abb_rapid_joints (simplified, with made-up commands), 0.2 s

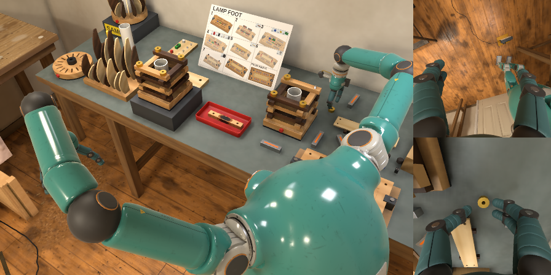R joints 80 94 -90 75 108 -70 61, 429 -589 52, -1 0 -100, 41 -91 0, 36, tips 0 -27 145, 12 26 146, -12 26 146. L joints -6 138 19 77 136 -95 93, 401 457 358, 0 -1 -100, 0 -100 1, 126, tips 0 75 145, 12 -74 147, -12 -74 147. Torso joints 472. Base. Camera -316 449 1112, 60 -34 -73, -53 -84 -5
T_ROB_R: MoveAbsJ [79.6,93.6,-89.9,74.7,108.3,-70.3,61.2], v10, fine, tool0;
T_ROB_R: g_MoveTo 36.0;
T_ROB_R: Set_thumb [0.0,-27.2,145.5];
T_ROB_R: Set_index [11.5,25.9,146.4];
T_ROB_R: Set_middle [-11.5,25.9,146.3];
T_ROB_L: MoveAbsJ [-6.1,137.6,18.8,77.4,135.8,-94.8,93.3], v10, fine, tool0;
T_ROB_L: g_MoveTo 126.1;
T_ROB_L: Set_thumb [0.0,75.1,145.4];
T_ROB_L: Set_index [11.5,-74.1,146.5];
T_ROB_L: Set_middle [-11.5,-74.1,146.5];
Set_torso [471.7];
Set_base [0.0,0.0,0.0];

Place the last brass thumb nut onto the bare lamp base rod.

T_ROB_R: MoveAbsJ [78.8,93.5,-89.0,74.8,108.1,-70.0,61.3], v20, fine, tool0;
T_ROB_R: g_MoveTo 36.2;
T_ROB_R: Set_thumb [0.0,-27.6,144.7];
T_ROB_R: Set_index [11.5,26.3,146.5];
T_ROB_R: Set_middle [-11.5,26.0,146.2];
T_ROB_L: MoveAbsJ [-5.8,137.5,18.7,77.4,135.7,-94.9,93.3], v10, fine, tool0;
Set_base [-0.1,0.1,0.0];
